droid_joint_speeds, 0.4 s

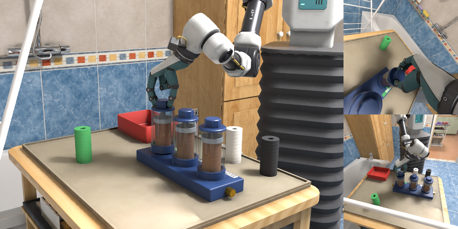R joints 33 0 76 -39 -111 86, 500 -340 992, 0 0 -100, -17 -99 0, 29, tips 16 26 124, 24 70 125, 6 71 125, -10 40 61, -21 39 55. Torso joints 447. Base. Camera 1510 111 1244, -89 -38 -25, -39 92 0

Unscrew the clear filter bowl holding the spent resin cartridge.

[-0.39, 0.10, 0.67, 0.34, 0.54, -1.22, 0.84, -0.009, -0.069, 0.033, 0.004, 0.037, 0.013, 0.001, 0.036, 0.016, 0.000, 0.001, -0.007, -0.001, 0.002, -0.006, 0.000, 0.000, 0.000, 0.000]
